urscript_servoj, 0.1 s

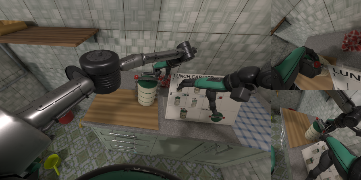R joints 140 80 -141 133 -90 47 -172, 377 -199 1182, 0 0 -100, 73 68 0, 96, tips 15 -33 109, 21 126 110, 3 127 111, -13 127 108, -30 122 87. L joints 87 -12 -92 45 53 -93 101, 576 -75 1142, 0 -2 -100, -73 -68 1, 32, tips 15 -23 124, 23 -71 126, 6 -70 125, -10 -40 66, -21 -39 60. Torso joints 446. Base. Head 8 45. Camera 82 10 1508, 70 10 -71, 14 -99 0
servoj([2.4387, 1.3982, -2.4528, 2.3157, -1.5770, 0.8252, -3.0027]) # right
rq_move(0) # right
set_thumb([0.015, -0.033, 0.109]) # right
set_index([0.021, 0.126, 0.110]) # right
set_middle([0.003, 0.127, 0.111]) # right
set_ring([-0.013, 0.127, 0.108]) # right
set_little([-0.030, 0.122, 0.087]) # right
servoj([1.5183, -0.2150, -1.6027, 0.7914, 0.9212, -1.6283, 1.7592]) # left
rq_move(170) # left
set_thumb([0.015, -0.023, 0.124]) # left
set_index([0.023, -0.071, 0.126]) # left
set_middle([0.006, -0.070, 0.125]) # left
set_ring([-0.010, -0.040, 0.066]) # left
set_little([-0.021, -0.039, 0.060]) # left
set_torso([0.446])
set_base([0.000, 0.000, 0.0000])
set_head([0.1422, 0.7843])

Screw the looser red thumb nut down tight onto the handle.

servoj([2.4388, 1.3964, -2.4523, 2.3169, -1.5780, 0.8243, -2.9992]) # right
set_thumb([0.015, -0.033, 0.110]) # right
set_index([0.021, 0.127, 0.110]) # right
set_middle([0.004, 0.127, 0.111]) # right
set_little([-0.030, 0.123, 0.087]) # right
servoj([1.5163, -0.2332, -1.6013, 0.7606, 0.9204, -1.6473, 1.7774]) # left
set_thumb([0.015, -0.024, 0.124]) # left
set_ring([-0.010, -0.040, 0.065]) # left
set_base([0.000, 0.000, 0.0002])
